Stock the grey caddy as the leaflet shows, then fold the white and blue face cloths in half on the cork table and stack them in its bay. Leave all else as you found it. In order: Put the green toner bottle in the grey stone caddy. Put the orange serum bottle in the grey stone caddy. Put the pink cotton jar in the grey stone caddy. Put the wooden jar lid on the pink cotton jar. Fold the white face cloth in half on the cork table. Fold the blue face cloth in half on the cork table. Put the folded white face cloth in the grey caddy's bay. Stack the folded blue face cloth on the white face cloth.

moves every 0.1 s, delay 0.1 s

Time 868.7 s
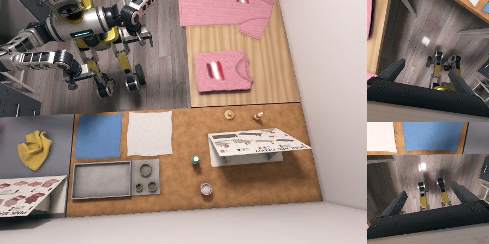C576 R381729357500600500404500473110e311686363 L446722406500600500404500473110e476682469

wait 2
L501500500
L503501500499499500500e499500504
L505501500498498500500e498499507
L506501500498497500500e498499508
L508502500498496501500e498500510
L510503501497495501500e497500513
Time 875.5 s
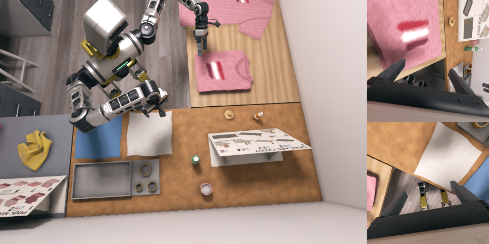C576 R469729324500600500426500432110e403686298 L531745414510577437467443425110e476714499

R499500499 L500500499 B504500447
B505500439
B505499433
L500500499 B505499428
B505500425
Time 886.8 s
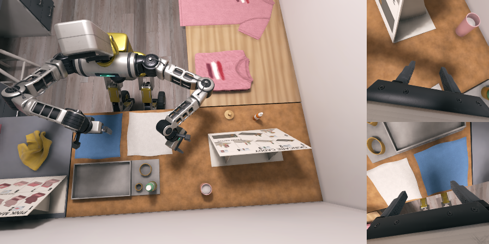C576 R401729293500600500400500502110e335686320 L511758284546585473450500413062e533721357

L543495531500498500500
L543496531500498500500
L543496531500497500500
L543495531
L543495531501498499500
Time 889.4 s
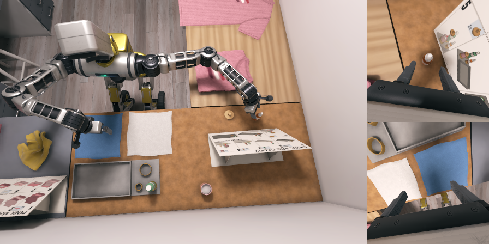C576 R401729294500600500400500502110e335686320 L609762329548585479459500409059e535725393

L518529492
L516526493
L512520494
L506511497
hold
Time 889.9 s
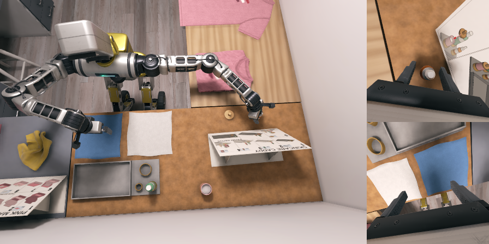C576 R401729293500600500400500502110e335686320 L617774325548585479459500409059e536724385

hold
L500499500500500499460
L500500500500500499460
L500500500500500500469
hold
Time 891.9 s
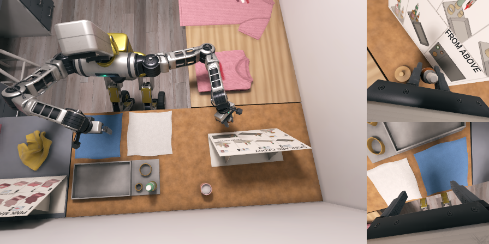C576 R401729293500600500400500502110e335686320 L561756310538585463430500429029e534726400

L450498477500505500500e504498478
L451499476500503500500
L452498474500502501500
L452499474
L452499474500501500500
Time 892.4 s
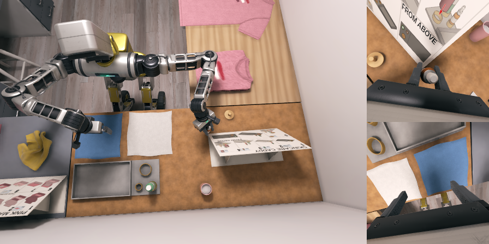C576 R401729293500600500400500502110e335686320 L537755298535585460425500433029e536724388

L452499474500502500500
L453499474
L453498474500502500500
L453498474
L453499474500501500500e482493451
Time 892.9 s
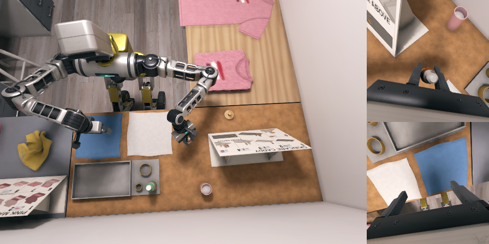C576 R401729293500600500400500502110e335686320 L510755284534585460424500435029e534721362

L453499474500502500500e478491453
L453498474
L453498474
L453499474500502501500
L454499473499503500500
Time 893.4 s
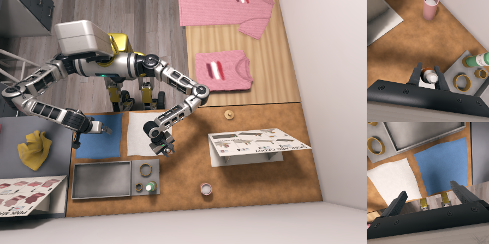C576 R401729293500600500400500502110e335686320 L484754269534585459423500437029e521717336

L455499470499504500500
L458500465500506500500
L462502461500509500500
L467503457499513500500
L471503453499515501500
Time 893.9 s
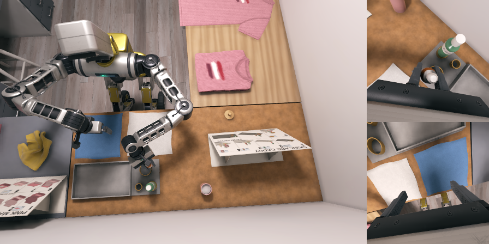C576 R401729293500600500400500502110e335686320 L460754251530585457417501445029e501716318

L474503452499516501500
L475503454499516500500
L481502463499513500500
L487501474499509500500
L494500486499505500500
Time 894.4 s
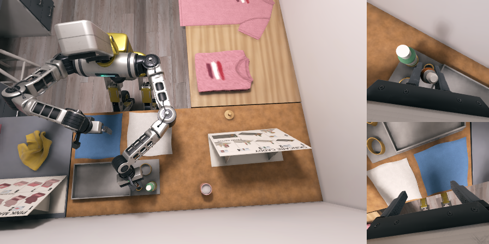C576 R401729293500600500400500502110e335686320 L446756227517585451405500469029e482717309

L499500495499502500500
hold
hold
hold
hold
L501511501
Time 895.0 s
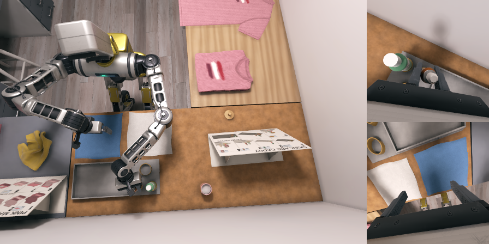C576 R401729293500600500400500502110e335686320 L444757223514585449404500473029e479718308

L501522501
L501525501
L501522501
L500518500
L500514500
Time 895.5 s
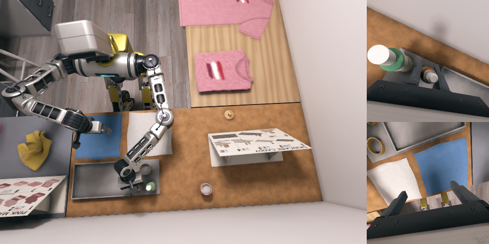C576 R401729293500600500400500502110e335686320 L445768224514585449404500473029e481723309

L500512500
L500511500
L500506500
L500502500
hold
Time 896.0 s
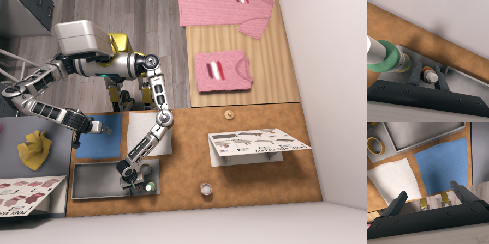C576 R401729294500600500400500502110e335686320 L445773223514585449404500473029e481725309

hold
R499500500500501500500 L500501500500500500521
R497500501500502500500 L500499501
R495500501500503500500 L499490505
R493500502500504500500 L497478510
R492500502500506500500 L493467516499498499500
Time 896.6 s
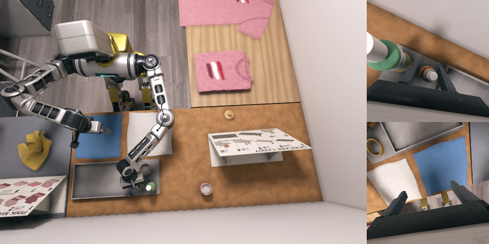C576 R399729294500600500400500505110e333686321 L444770225514585449404500473050e483723309

R491500502500507500500 L491461521497496498500
R490500503500507500500 L492466522494492497500
R489500503500507500500 L498473519491488496500
R489500503500508500500 L516475511490488495500
R489500503500508500500 L535473503491489495500
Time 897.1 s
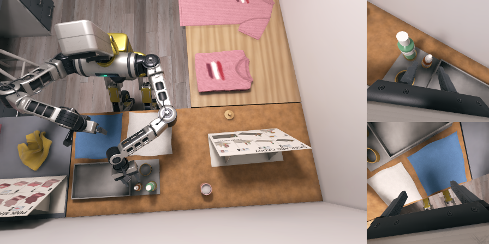C576 R393729295500600500402500518110e327685323 L442752235526577442408501460050e486714311

R489500503500507500500 L546472500492489496500
R489500502501507500500 L548474499493490496503
R489500503501508500500 L550482498494492497500
R489500503500508500500 L552490497495494497508
R489500503500507500500 L552501496497496498500
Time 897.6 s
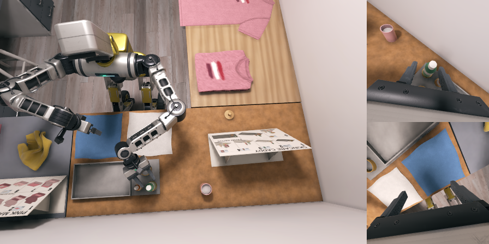C576 R388729297500600500405500531110e323686325 L465740235541567438416500445053e497710316

R489501502500507500500 L550510496498498499506
R489501502500508500500 L549517496
R489500503500508500500 L548519495500500500506
R489500503500507500500 L547520495
R489501503500507500500 L547520496500500500506
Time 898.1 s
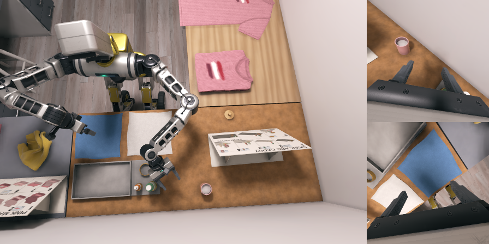C576 R382729298501600500411500545110e317686328 L493745233545565438419500442071e511715325

R490501502500507501500 L548520496
R491500502500507501500 L548520496500500500506
R492500502500505500500 L547520496
R493501502500504500500 L544519496499500500503
R495501501500503500500 L535514497
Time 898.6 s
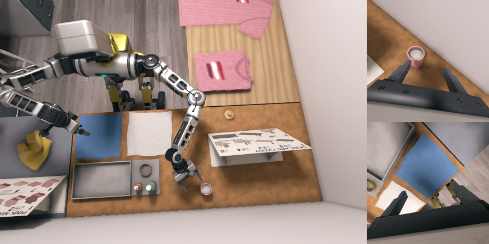C576 R377730299500600500417500556110e312686331 L519757231545565438419500442083e519720333

R497500500500502500500 L525510498
L512505499
hold
hold
hold
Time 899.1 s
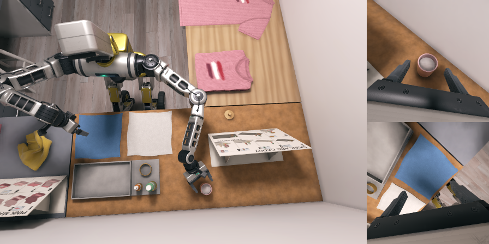C576 R375730300500600500419500559110e311687331 L531761230545564438419500442086e521723335

L503506495500499500500
L506513489
L509518484
L511520483
L510517485
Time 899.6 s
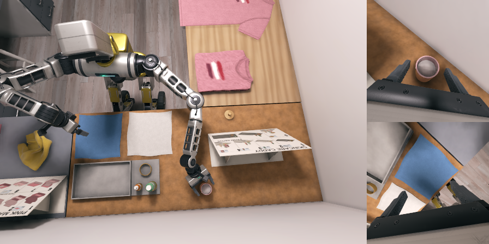C576 R375730300500600500419500558110e311687331 L534767225545564438419500441086e518725331

L507512489
L504506494500500500500
L501502498
hold
L500499500500500500460
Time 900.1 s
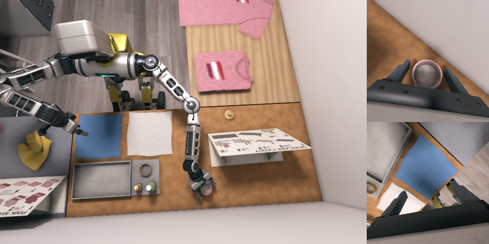C576 R375730300500600500419500558110e311687331 L537772221545564438419500441086e513727326

hold
hold
hold
L500498500
L499488500
L497475502
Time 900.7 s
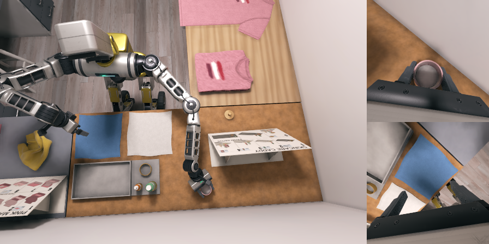C576 R375730300500600500419500558110e311687331 L537772221545565438419500441057e513727326

L485468510
L472468517
L462478523
L455489527
L452494528
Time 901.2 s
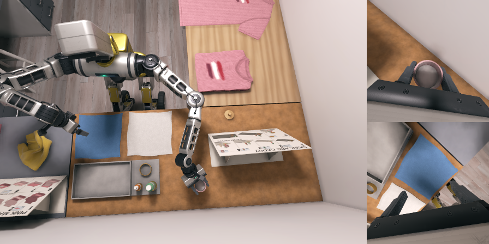C576 R375730300500600500419500558110e311687331 L523757229545564438419500441057e519721333

L451495526
L450496523
L448496520
L447497516e485493484
L445498512
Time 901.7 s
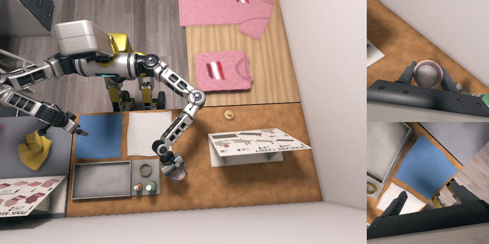C576 R375730300500600500419500558110e311687331 L499754241545564438419500441057e518720332

L444499508
L444500505
L445500503
L448500502
L458500502
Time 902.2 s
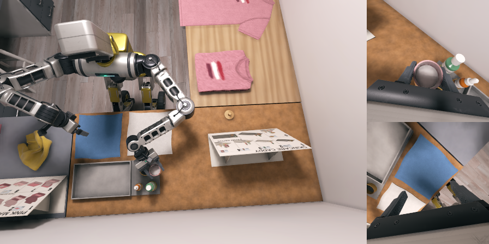C576 R375730300500600500419500558110e311687331 L465754245545564438419500441057e499717316

L470500502
L485500501
L495500500
hold
hold
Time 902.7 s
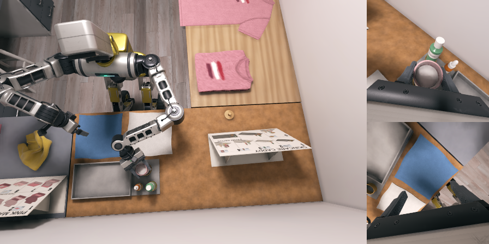C576 R375730300500600500419500558110e311687331 L454754246545565438419500441057e493717313

L502511500
L503521500
L502524500
L500521500
L500518500
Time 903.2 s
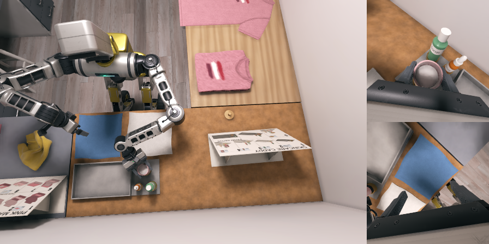C576 R375730300500600500419500558110e311687331 L455762246545564438419500441057e494720313

L500514500
L501513499
L500510500
L501506500500500499500
hold
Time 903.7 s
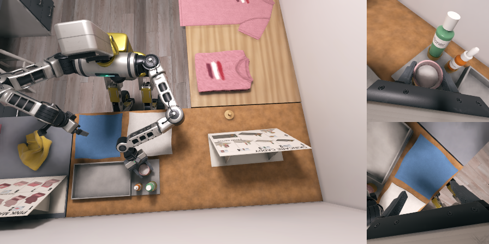C576 R375730300500600500419500558110e311687331 L455769246545564438419500441057e493724313

R500500500
hold
L500500500500500500500
hold
hold
hold
L500500500500500500521
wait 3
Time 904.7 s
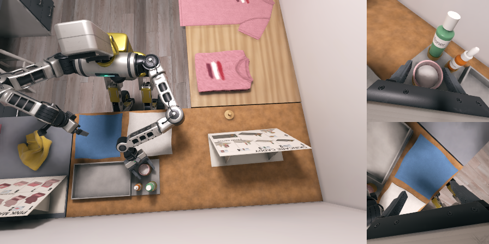C576 R375730300500600500419500558110e311687331 L455769246545564438419500441078e493724313

hold
L497493504
L493484510501500500500
L490471515502499501500
L491462518503498503500
L508471522505497505500
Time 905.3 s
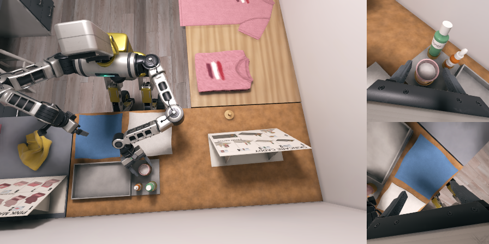C576 R375730300500600500419500558110e311687331 L452760250545566440420500440078e493721313

L529488526508496507500
L541499529509496508500
L544504530508496508500
L545506530508496508500
L545506531508495508500
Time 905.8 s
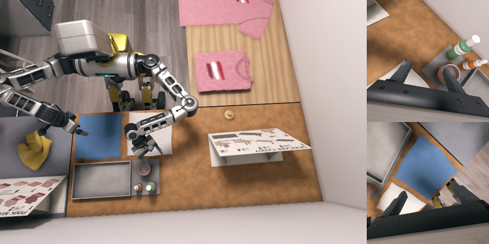C576 R375730300500600500419500558110e311687331 L472755267537580454425497434078e514718327

L544506531508495507500
L544506530508496507500
L544505530508496508500
L543505531508496508500
L543504530508496507500
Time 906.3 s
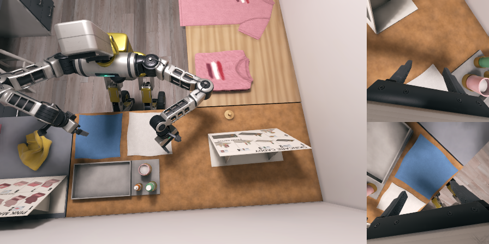C576 R375730300500600500419500558110e311687331 L496758284527591469430496428078e531721352

L543504530508496507500
L543504530508496508500
L543505530507496508500
L543504530507496507500
L543504530508496507500
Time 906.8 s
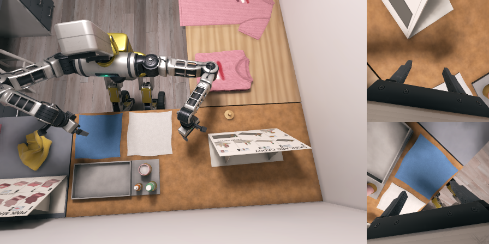C576 R375730300500600500419500558110e311687331 L520761301515597483436497423078e536722376

L543504530508496507500
L543504530508496507495
L543504529507496506500
L543504528505497505485e499503518
L544505528504498504500e499503515
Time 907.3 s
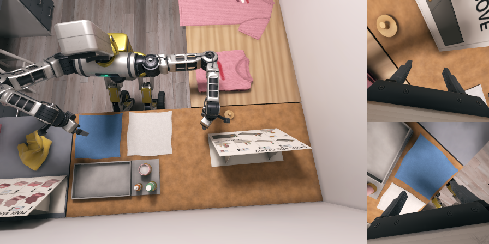C576 R375730300500600500419500558110e311687331 L543763318503600497442499419078e536723390

L545506526503498503472e499502512
L546506525e500500509
L545506524501499500486e499500508
L537505520e499500505
L526504514e500500502
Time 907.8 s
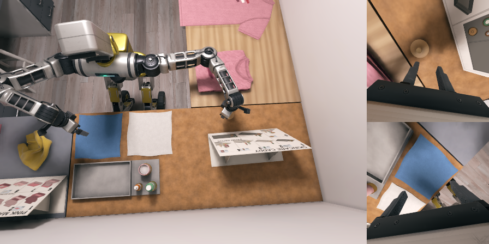C576 R375730300500600500419500558110e311687331 L566766330499600500444500417044e535723394

L514502507e500500501
L505501502e500500500
Le500500499
hold
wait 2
L503506498
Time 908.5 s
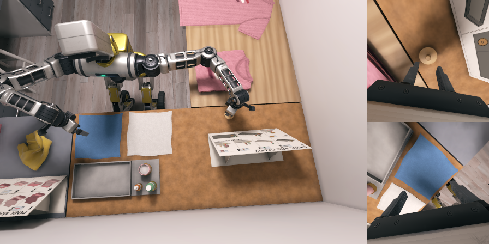C576 R375730300500600500419500558110e311687331 L571767333500600500444500417044e535723395

L505513497
L505520497
L504524497
L503522498
L501515499
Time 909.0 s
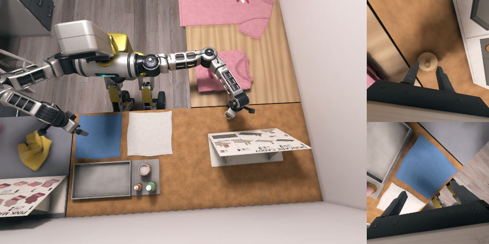C576 R375730300500600500419500558110e311687331 L573775332500600500444500417044e535723393

L500507500
hold
hold
L500500500500500500463
hold
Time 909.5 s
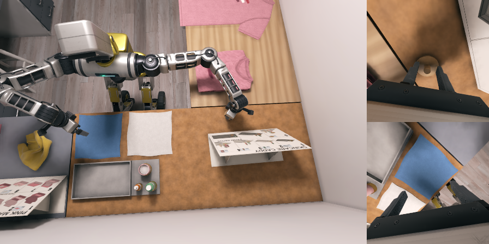C576 R375730300500600500419500558110e311687331 L573779332500600500444500417044e536723393

hold
hold
L499498500
L499488499
L497476498
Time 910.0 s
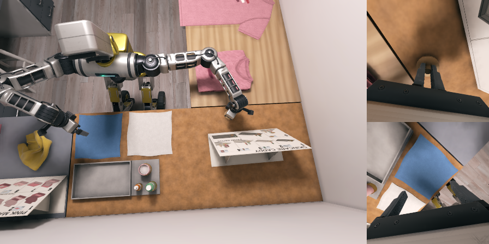C576 R375730300500600500419500558110e311687331 L573779332500600500444500417014e535723393

L486468491
L474467483
L464476476
L457486472
L455491470
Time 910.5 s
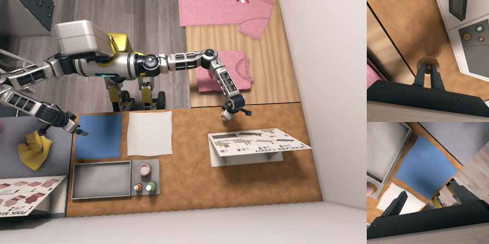C576 R375730300500600500419500558110e311687331 L560763323501600500444501417014e536722389

L455492470
L455492470
L455491470
L455491471
L455492471
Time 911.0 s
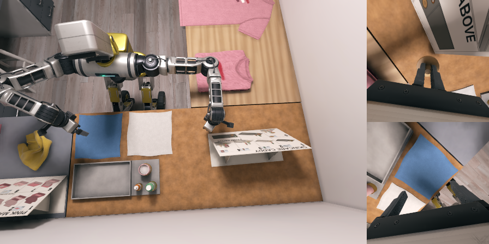C576 R375730300500600500419500558110e311687331 L535758306500600500444501417014e536722374

Re499500500 L455493470e494495465
L455493470
L455493470
L455496470
L454497470
